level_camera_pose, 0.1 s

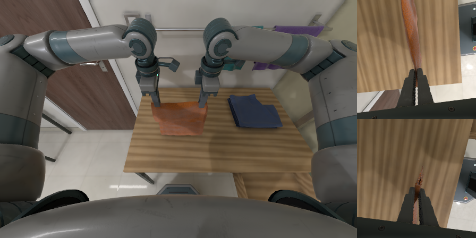R 101 387 357, 0 100 9, -1 9 -100, 11. L -93 387 359, 0 100 8, -1 8 -100, 6. Base. Head 0 54. Camera 1483, 0 82 58, 100 0 0
R525597339500600509499509400011 L477597340500600508499508400006 B500500500 E500500

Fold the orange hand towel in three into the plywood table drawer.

R525597339500600509499509400007 L477597340500600508499508400007
